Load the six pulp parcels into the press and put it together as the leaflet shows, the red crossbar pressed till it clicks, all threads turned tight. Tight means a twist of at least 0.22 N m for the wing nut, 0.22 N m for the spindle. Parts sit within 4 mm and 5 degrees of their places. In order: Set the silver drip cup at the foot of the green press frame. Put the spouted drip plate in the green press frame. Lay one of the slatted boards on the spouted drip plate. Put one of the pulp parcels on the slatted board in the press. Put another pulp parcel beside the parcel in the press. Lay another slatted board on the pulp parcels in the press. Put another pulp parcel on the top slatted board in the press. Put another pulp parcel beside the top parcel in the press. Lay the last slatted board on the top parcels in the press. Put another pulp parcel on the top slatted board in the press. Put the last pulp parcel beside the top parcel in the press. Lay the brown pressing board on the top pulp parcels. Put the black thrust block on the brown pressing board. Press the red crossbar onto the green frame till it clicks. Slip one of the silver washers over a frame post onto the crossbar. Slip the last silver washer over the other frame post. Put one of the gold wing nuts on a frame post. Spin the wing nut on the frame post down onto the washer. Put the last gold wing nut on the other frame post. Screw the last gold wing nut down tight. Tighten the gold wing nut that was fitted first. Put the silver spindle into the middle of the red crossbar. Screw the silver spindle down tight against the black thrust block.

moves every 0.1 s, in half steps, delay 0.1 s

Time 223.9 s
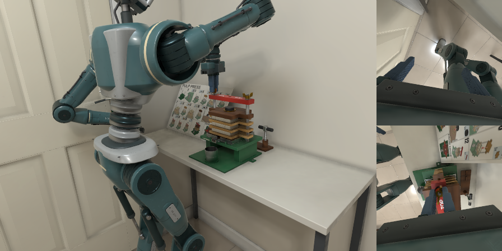C517 R526549528499600500583501556016e557475462 L425635540504599491583492444110e363556507

R502504500502600498500
R502504500500608498500
R502504500500610498500
R502504500500610498500e482470503
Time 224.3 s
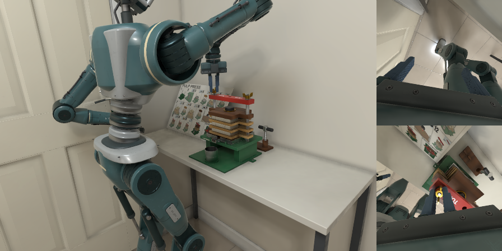C517 R526549528499600500600501494016e555472462 L425635540504599491583492445110e363556507

R502504500500610498500
R502502498500608498500
R502502498500608498500
R502502498500608498500e472466507
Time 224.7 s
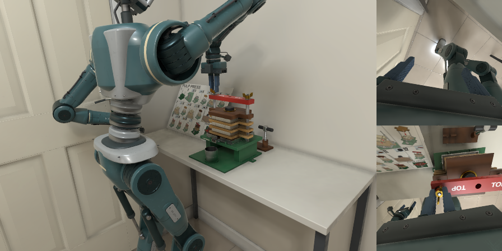C517 R527549528499600500565501424016e551466463 L425635540504599491583492445110e363556507

R500502498500606498500
R500502498500606498500
R500500498500604498500
R500500500500594498500
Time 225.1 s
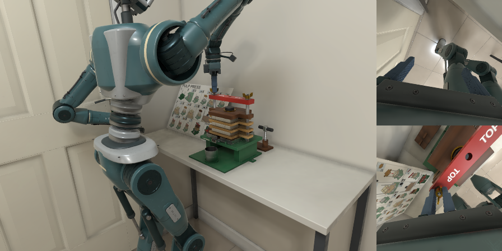C517 R527549527499600501482500402016e544458464 L425635540504599491583492445110e363556507

R500500500500578498528
R500500500500546498500
hold
hold
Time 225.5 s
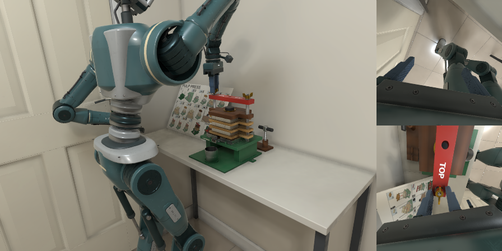C517 R526549527500600500447500415034e541455466 L425635540504599490583492445110e363556507

hold
hold
R502500502
R506496510
R508494516
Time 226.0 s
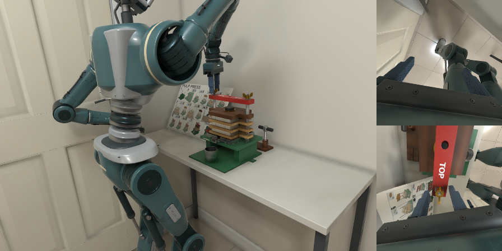C517 R527549528500600500447501415044e541455466 L425635540504599491583492444110e363556507

R506496512
R502498504
hold
hold
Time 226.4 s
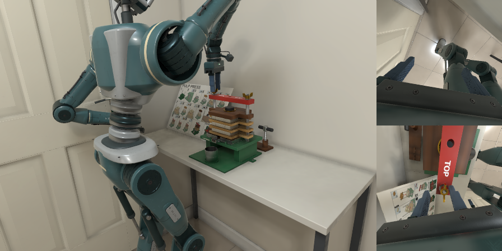C517 R528548530500600500447500415044e541455467 L425635540504599491583492444110e363556507

R480500513500484502500
R463500529500468502500
R475502541500462500500
R499502546500462500500
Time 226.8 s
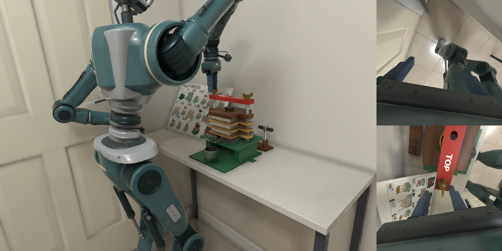C517 R524548533500600500458500409044e540457469 L425635540504599491583492444110e363556507

R521502533500462500500
R536500515500460500500
R542500499500460500500
R538500487500462500500
